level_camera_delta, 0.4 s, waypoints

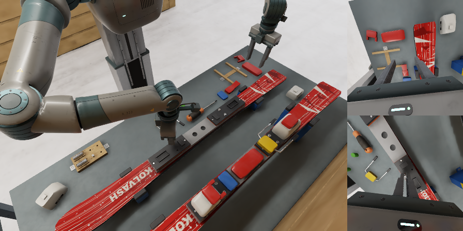R -36 667 358, 0 100 0, -6 0 -100, 9. L 384 655 795, 0 100 0, 62 0 -79, 68. Base. Camera 801, -3 81 58, 100 4 0

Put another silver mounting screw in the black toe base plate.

R499506499500500500491 L500500500 B500500500
